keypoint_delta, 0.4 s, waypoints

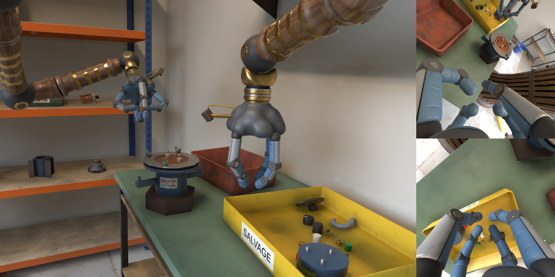R 111 254 723, 0 100 0, 77 0 64, 28, tips 0 -24 179, 23 0 179, 0 24 179, -24 0 178. L -214 182 1138, 35 65 -68, 29 -76 -58, 14, tips 0 0 178, 34 0 132, 0 -34 132, -34 0 132. Base. Camera 401, 1 22 98, 100 -4 0

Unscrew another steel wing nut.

R415476540484500516512500481t500500500i500500500m500500500r501500500 L501501501497501500500495495t500499500i500500500m500500500r500500500 B500500500
